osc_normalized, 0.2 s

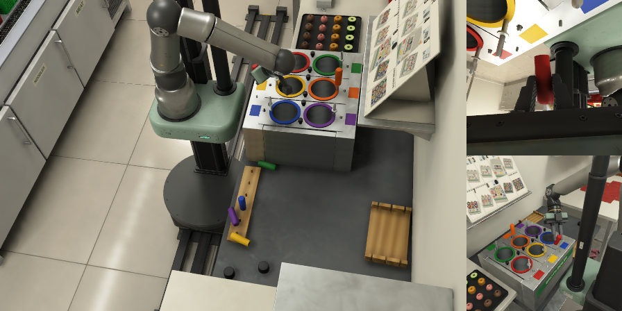R 5 302 297, -51 -47 -72, 77 -63 -13, 22. Base. Camera 1207 606 1501, -56 -21 -80, -21 97 -11

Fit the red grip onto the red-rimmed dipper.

[-0.320, 0.101, 0.087, -0.237, 0.081, -0.062, 1.00, 0.000, 0.000, 0.000]
